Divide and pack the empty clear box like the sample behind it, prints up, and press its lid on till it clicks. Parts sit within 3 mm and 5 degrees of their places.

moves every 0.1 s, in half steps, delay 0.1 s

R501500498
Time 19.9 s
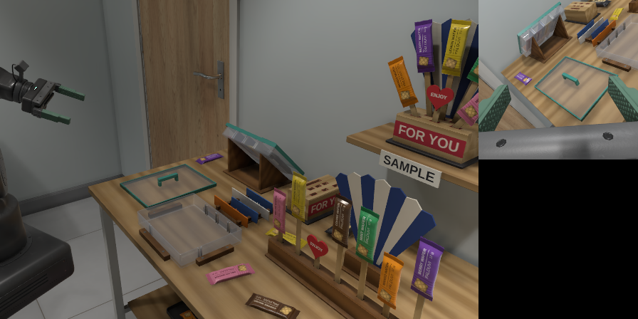C524 R385592541594535505495528404110e345498486

B503501495
B509504483
B518507467
R503500502 B526510452
B533512441
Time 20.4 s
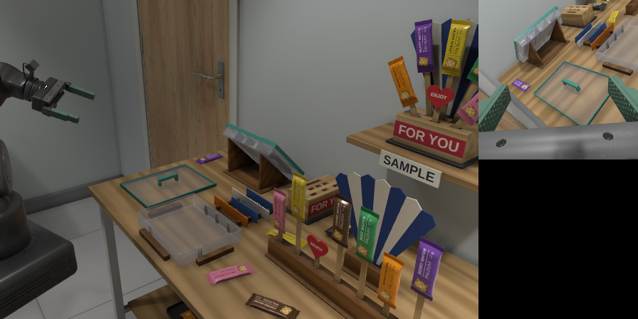C524 R396592545594534497487528405110e352499494

B536513433
B537513431
B536512433
B533511440
B526509451
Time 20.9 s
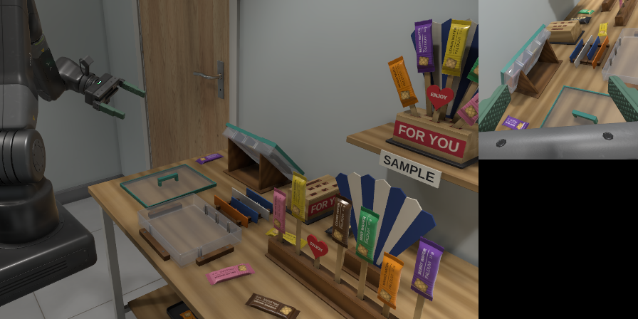C524 R427592552591535476466528410110e370498510

B518507466
B509504482
hold
hold
hold
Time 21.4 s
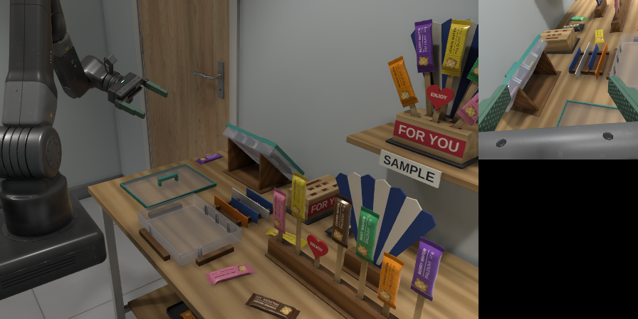C524 R439592552588535468458528414110e381498517

hold
hold
hold
R501500498
R506502502498502506500
R511506509492502514500
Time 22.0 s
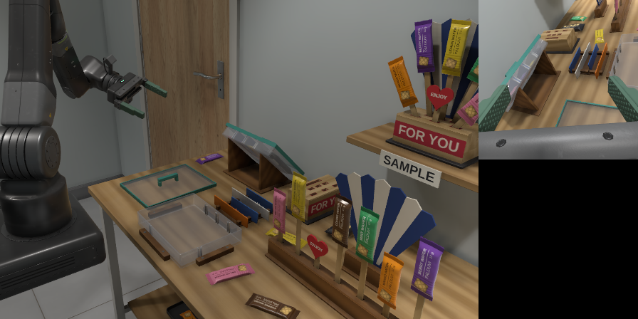C524 R439592553588535468458528414110e381499518

R518510519486502525500
R525514529482504534500
R532516540482500544500
R538516546482494549500
R541512552487490550500
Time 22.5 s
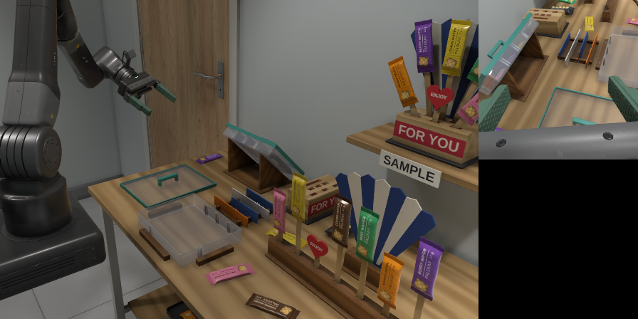C524 R444595559576552461452505412110e386500520

R543508556491484551500
R545502560495478549500
R548496559500474546500
R553490563506470542500
R556482565509466537500
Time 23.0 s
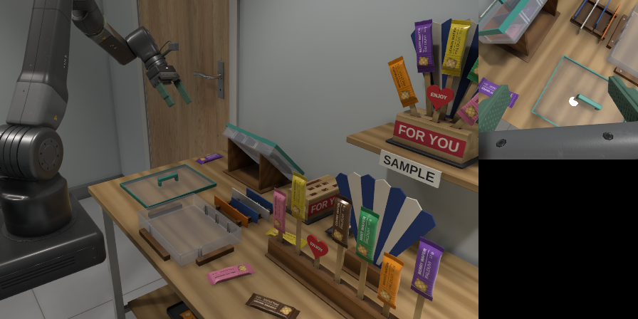C524 R456597575552579466471479407110e396503523

R560476566513460533500
R566468565515458529500
R571458565520456523500
R575452563522452517500
R579442558526450509500
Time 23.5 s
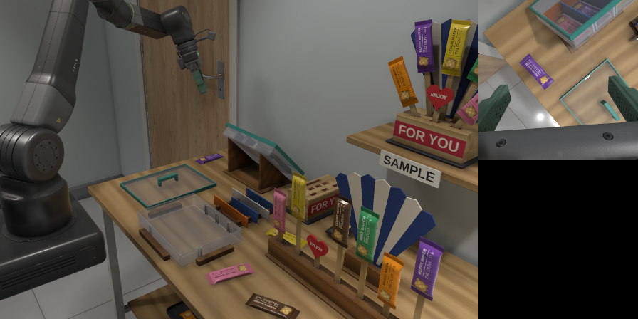C524 R474590593533594492511488401110e407506524

R581434555526450502500
R577432544525454497500
R569438535522460494500
R549452522518472493500
R530468513510482493500
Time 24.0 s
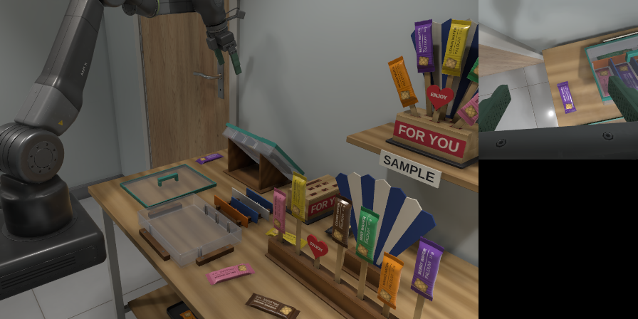C524 R495574607527593525551508415110e418509523

R512482504505492496500
R503494500
hold
hold
hold
hold
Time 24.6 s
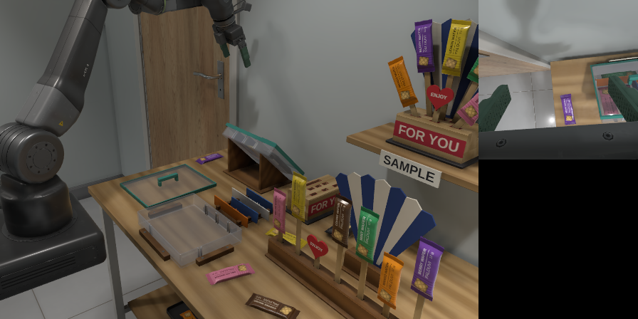C524 R499570609527591532558511420110e420509523

R496498495
hold
R498496496
hold
hold
hold
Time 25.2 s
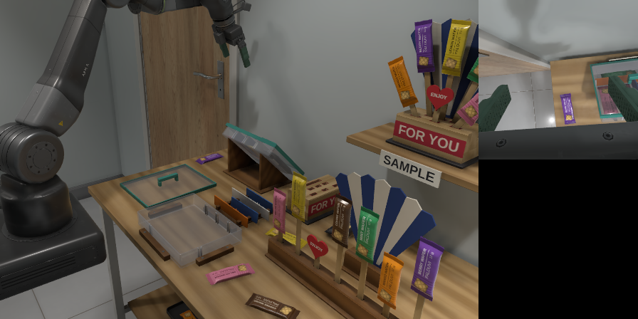C524 R499570609527591532558511420110e419509522

R500504497e500508500
R500516497e500520500
R500530497e500532500
R500542497e502540501
R500550497e502544501
R500548497e502544501
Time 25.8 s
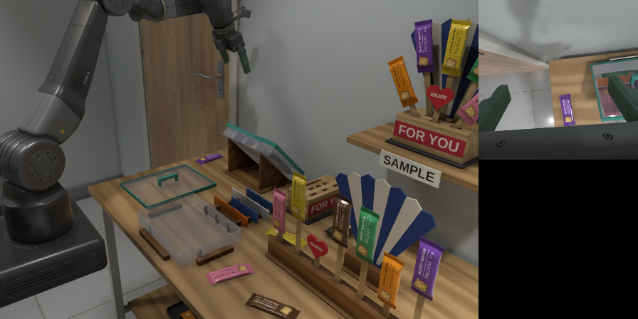C524 R499577608527591532558511420110e419515522

R498542499e500542500
R497538498e500540500
R498536496e500540500
R500536497e500542500
R500538497e502544501
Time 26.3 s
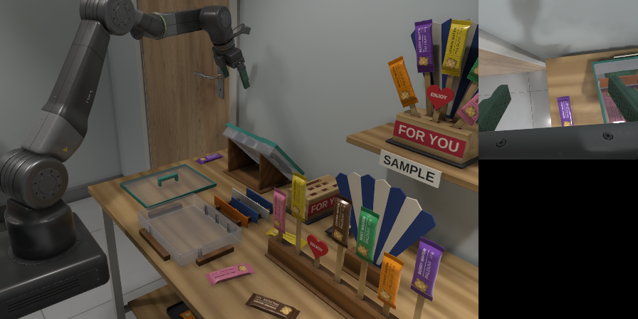C524 R499589608527591532558511420110e419526522

R500542497e502544501
R500540497e502542501
R500538497e502542501
R498538499e500542500
R498536499e500542500
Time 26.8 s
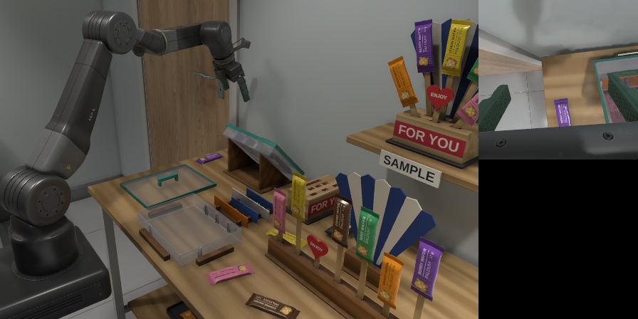C524 R499600608527591532558511420110e419537522

R500534497e500542500
R500528497e500542500
R500516497e500528500
hold
hold
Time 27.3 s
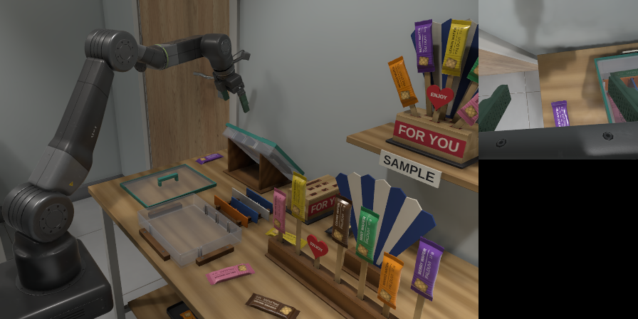C524 R499609608527591532558511420110e419547522

hold
hold
hold
R497498475500500500460
R495498448500500500460
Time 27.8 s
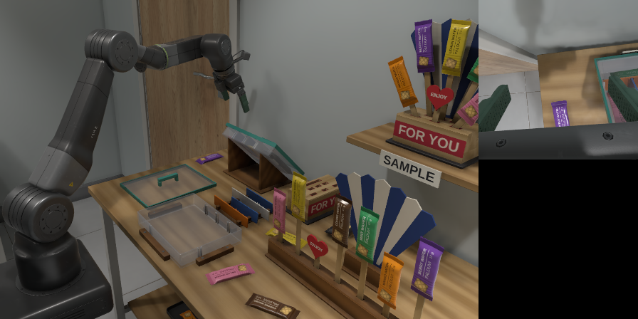C524 R499609608527591532558511420110e419547522

R493496414501500498460
R490498389500500500460
R486498376500500500460
R489500376500502503460
R495510375503510510472
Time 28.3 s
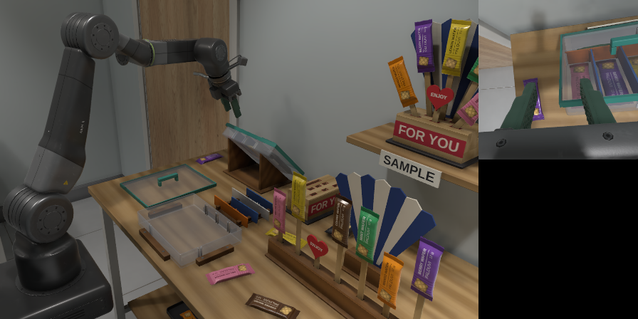C524 R496608582527591533558511420037e413536505

R504520377505524519500
R514536383508542532500
R523548391510558546500
R527558395510568553500
R529558396506570555500
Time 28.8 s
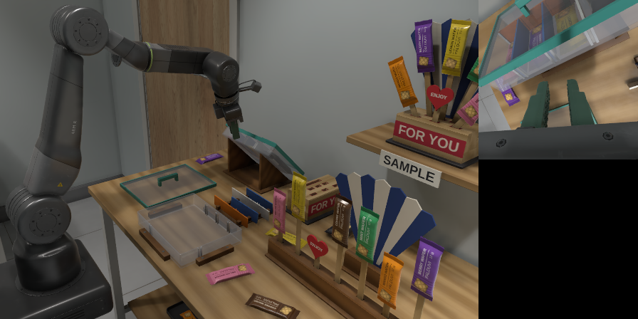C524 R499617551513594533521530407020e412531491

R530558395503572555500
R532558396499572554500
R528556401494568554500
R526552407492564550500
R524542420490554543500
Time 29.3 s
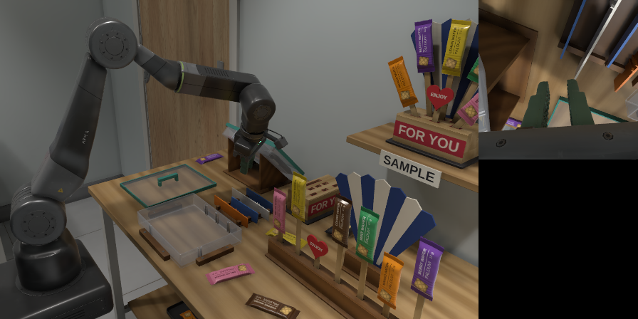C524 R507633523487593534446522419020e430537487

R517534435492542534500
R510524457492530524500
R506514472493520515500
hold
R500500497
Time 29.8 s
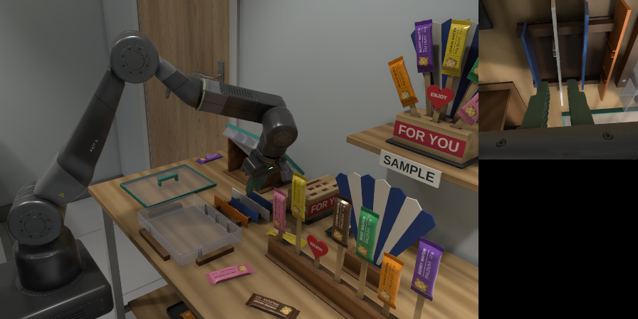C524 R511640510475591534420500440020e443543483

R497498500500500500500
hold
R497502500
R494514505
R490528510
R490536510
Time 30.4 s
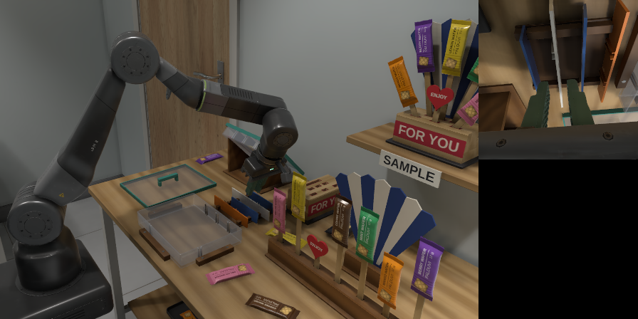C524 R510642510474591534420500440020e443544483

R492536507
R495530504
R496524502
R496514499
R497504500
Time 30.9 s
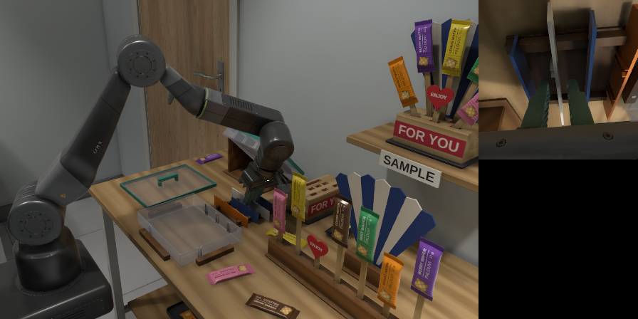C524 R509651512474590534420500440020e446546484

hold
R500498500500500500480
R498498499
hold
hold
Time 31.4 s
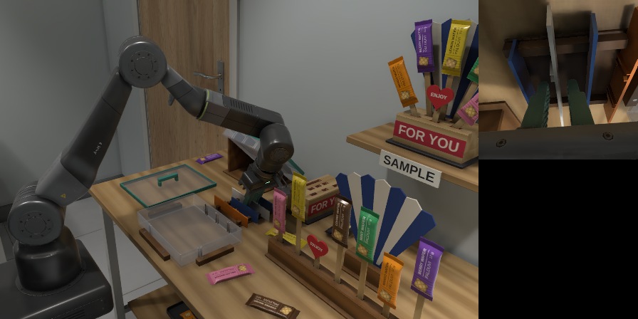C524 R509651512474590534420500440019e446546485

hold
hold
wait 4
R498498503
hold
hold
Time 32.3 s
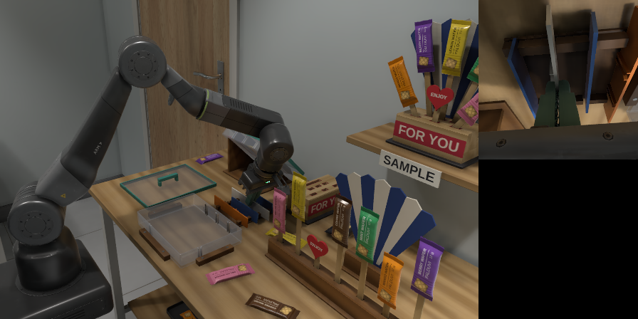C524 R509651512474590534420500440002e446546485

hold
R497476500
R496450499498502499500
R486432495497510498500
R473430489494522498500
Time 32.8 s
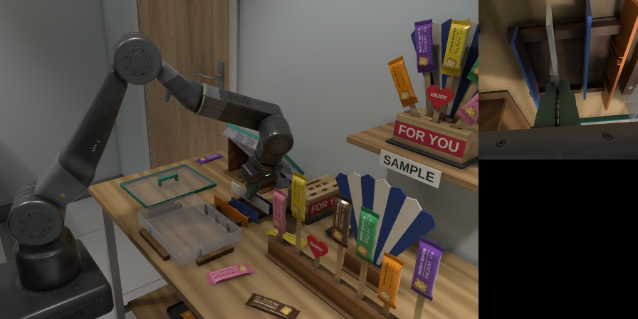C524 R508645512475591534419500441002e444544484

R449456478488546499500
R427486467484568498500
R415502463485580496500
R414504462491582496500
R414506462496582495500
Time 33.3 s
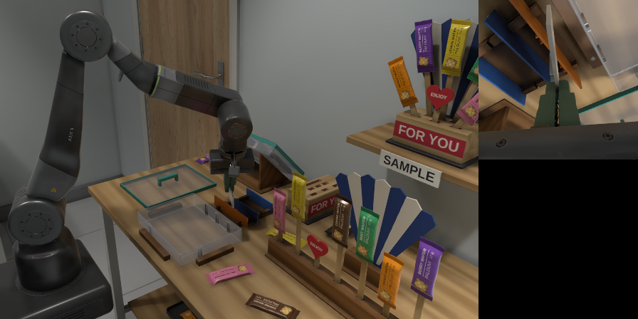C524 R490638504499595531400499500002e414529476

R413504459499582494500
R415504460505582494500
R418504462508578493500
R429504468512568494500
R442502473512554494500
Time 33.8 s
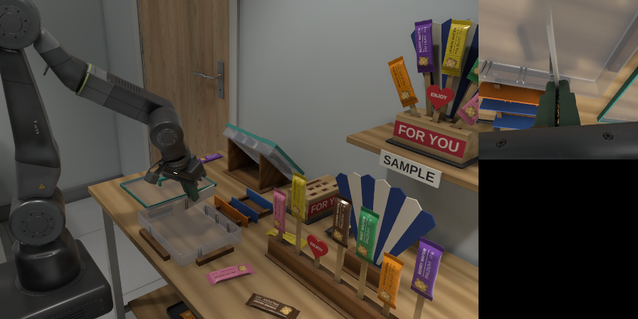C524 R469639495524593527421503561002e389524468

R461502482510538497500
R476500489506524499500
R489500494503512500500
hold
hold
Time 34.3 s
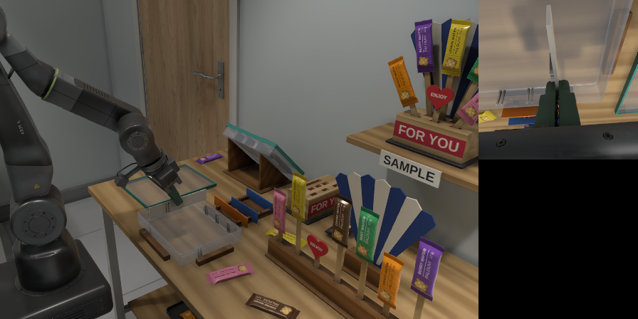C524 R462639491534590526440500580002e375524462

hold
hold
hold
R502502501
hold
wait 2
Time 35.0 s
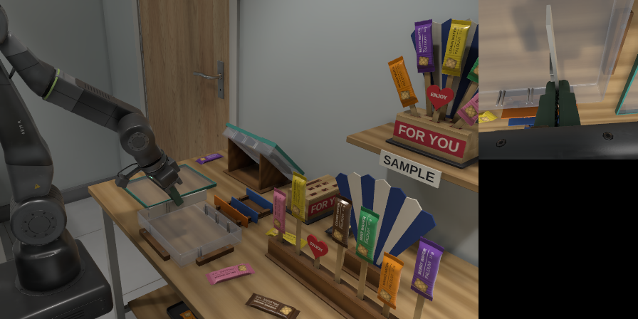C524 R462640491534591526440500580002e375524462

R498502496495502506500
R498504493491502511500
R500508497
R500512500498500503500
R503510502
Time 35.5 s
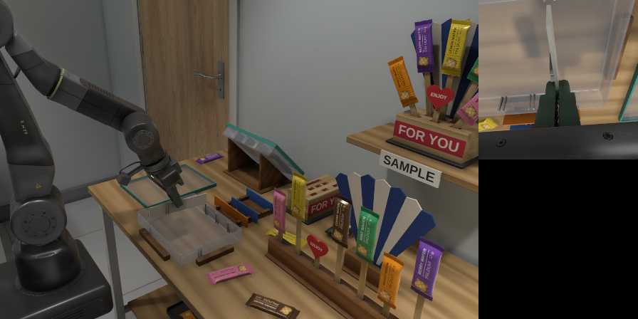C524 R462641491529593522440500580002e378523463

R505508504
R505508504
R502512501501500498500
R500522500504500495500
R500532500506500492500
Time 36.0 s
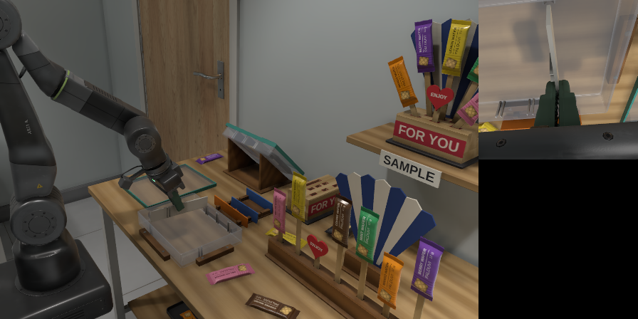C524 R462644491530593522440500580002e381523465

R500534500505500494500
R498532499504500495514
R498520499
hold
hold
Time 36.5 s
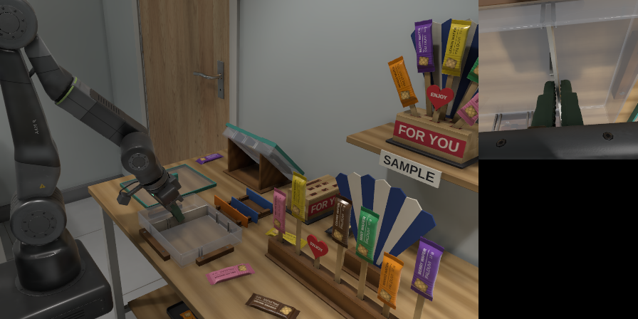C524 R462651491534591526440500580015e387523468

hold
hold
R499480502
R503462502500504500504
R517458508500524507500
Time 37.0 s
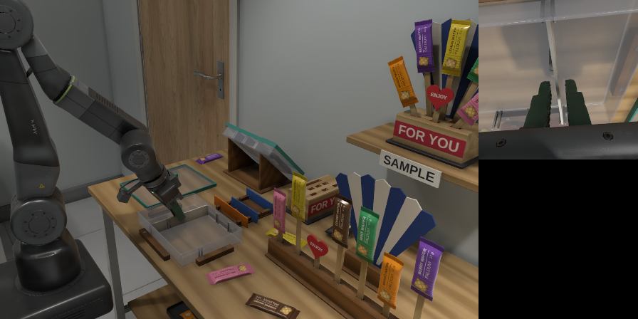C524 R462648491534591525440500580016e385523467

R532464514497546513500
R545478520496562515500
R550492520497572513500
R553498523497576510500
R551498522495576506500
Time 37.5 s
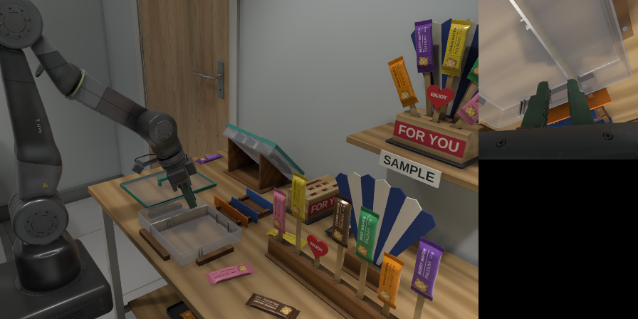C524 R472642495532595506486498599020e388524469

R551498522494576501500
R551496522494574498500
R550496520495574494500
R548496519494572491500
R542496517494564488500
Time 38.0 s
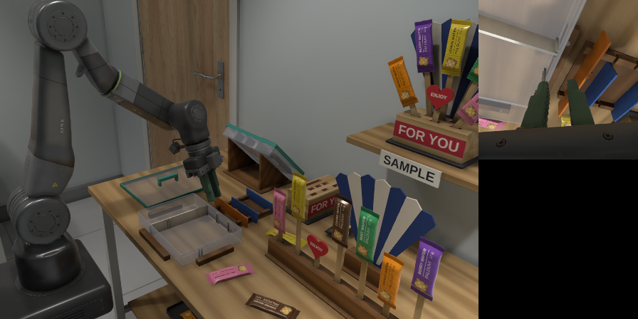C524 R486641501528594480553503585020e404527482

R535496514494552488500
R523496510497536490500
R515498507498522493500
R506498502500512497500
hold
